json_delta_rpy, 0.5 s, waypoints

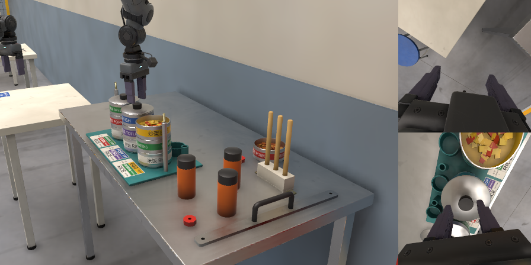R 203 -480 197, 0 -1 -100, -100 -6 0, 48. L 257 296 179, 0 0 -100, 0 -100 0, 94. Base. Camera -748 -1339 583, 78 50 -38, 54 -84 0

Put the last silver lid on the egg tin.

{"right": {"position": {"x": 121.7, "y": 140.1, "z": 43.0}, "rotation": {"roll": 0.5, "pitch": 0.1, "yaw": 0.1}}, "left": {"position": {"x": 0.4, "y": 0.2, "z": 0.1}}}
